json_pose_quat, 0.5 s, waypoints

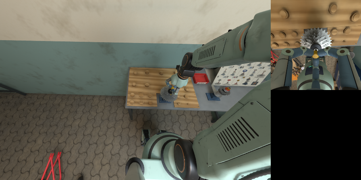R 340 -29 964, 1 0 -100, -55 -84 -1, 13, tips 0 -15 132, 12 7 132, -13 7 132. Base. Camera 35 212 1507, 46 2 -89, 4 -100 0
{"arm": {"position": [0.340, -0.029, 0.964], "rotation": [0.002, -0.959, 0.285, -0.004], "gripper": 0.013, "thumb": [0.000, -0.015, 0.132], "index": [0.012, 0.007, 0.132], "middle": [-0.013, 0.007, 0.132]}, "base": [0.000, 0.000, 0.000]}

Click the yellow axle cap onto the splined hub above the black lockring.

{"arm": {"position": [0.334, -0.030, 0.956], "rotation": [0.005, -0.959, 0.285, 0.001], "gripper": 0.000, "thumb": [0.000, -0.011, 0.129], "index": [0.007, 0.004, 0.129], "middle": [-0.007, 0.003, 0.127]}}
